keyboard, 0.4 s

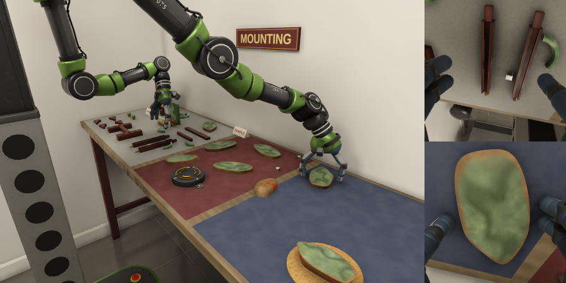R 342 463 810, 0 100 1, -89 -1 46, 93, tips 0 -55 145, 12 55 146, -12 55 146. L -248 378 1189, -25 97 1, 57 15 -81, 92, tips 0 55 145, 12 -54 147, -12 -54 147. Base. Camera 480, -1 38 93, 100 4 0

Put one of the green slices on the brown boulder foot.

R> f4 x1
